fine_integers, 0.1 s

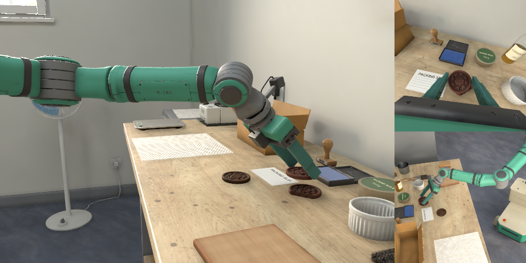R 779 -519 60, 54 -41 -73, -60 -80 0, 72. Camera -23 -709 323, 84 50 -22, 51 -86 -1
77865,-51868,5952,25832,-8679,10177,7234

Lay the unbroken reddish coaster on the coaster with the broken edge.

77017,-52923,4386,25825,-8690,10177,6247
